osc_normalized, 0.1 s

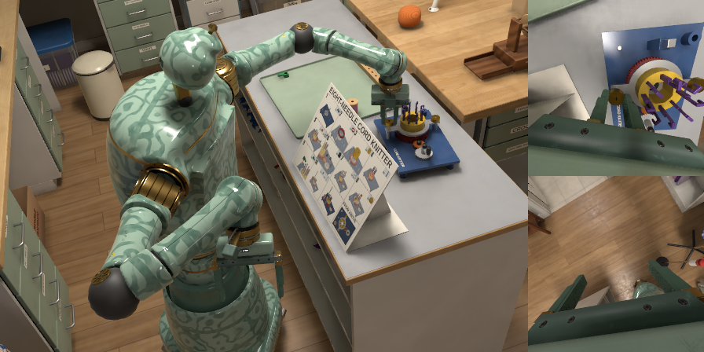R 344 -399 283, 10 -41 -91, -96 -26 1, 110. L 549 417 113, 0 -1 -100, 100 9 0, 25. Base. Camera 659 -1030 1241, -27 69 -68, 96 25 -12

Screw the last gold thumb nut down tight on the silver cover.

[0.000, 0.000, 0.000, 0.000, 0.000, 0.000, -1.00, -0.001, 0.001, -0.024, 0.015, 0.005, 0.000, 0.69, 0.000, 0.000, 0.000]
